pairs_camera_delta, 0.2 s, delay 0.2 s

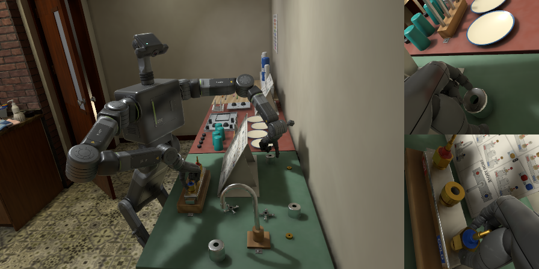R -48 218 1218, 11 92 37, 77 -31 56, 18, tips 15 24 124, 14 69 126, 6 45 63, -10 42 56, -22 42 51. L 378 100 1510, 28 86 43, 45 28 -85, 40, tips 15 -9 124, 15 -85 125, 6 -44 74, -10 -40 66, -21 -39 60. Base. Camera 747, -11 -92 -36

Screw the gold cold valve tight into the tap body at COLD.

R: position x=-4 y=+1 z=-1 rotation rx=+1.2 ry=+14.0 rz=+5.3 grip=+1 thumb thumb_x=+0 thumb_y=-1 thumb_z=+0 index index_x=+0 index_y=+1 index_z=+0 middle middle_x=+0 middle_y=+0 middle_z=+0 ring ring_x=+0 ring_y=+0 ring_z=+0 little little_x=+0 little_y=+0 little_z=+0 | L: position x=-1 y=+0 z=+0 rotation rx=+0.1 ry=+0.0 rz=-0.1 grip=+1 thumb thumb_x=+0 thumb_y=+0 thumb_z=+0 index index_x=+0 index_y=+0 index_z=+0 middle middle_x=+0 middle_y=+0 middle_z=-1 ring ring_x=+0 ring_y=+0 ring_z=+0 little little_x=+0 little_y=+0 little_z=+0 | base forward=+0 left=+0 turn_left=+0.0
